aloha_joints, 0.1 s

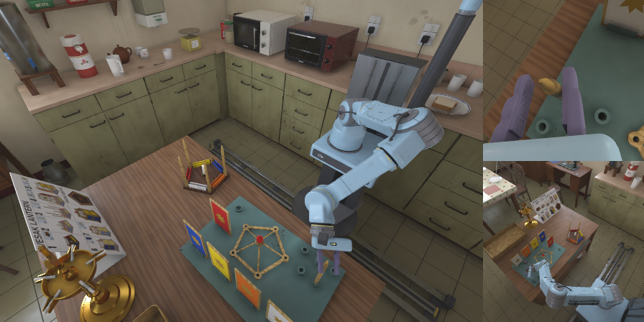R joints -49 62 -50 99 118 66 44, 696 264 158, 65 55 -52, 64 -76 0, 32. Torso joints 537. Base. Camera 1034 315 843, -48 -54 -69, -72 69 -3
[-0.853, 1.080, -0.880, 1.730, 2.056, 1.146, 0.763, 0.44, 0.537, 0.000, 0.000, 0.000]

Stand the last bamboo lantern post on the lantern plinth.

[-0.853, 1.079, -0.880, 1.734, 2.056, 1.149, 0.759, 0.00, 0.537, 0.000, 0.000, 0.000]
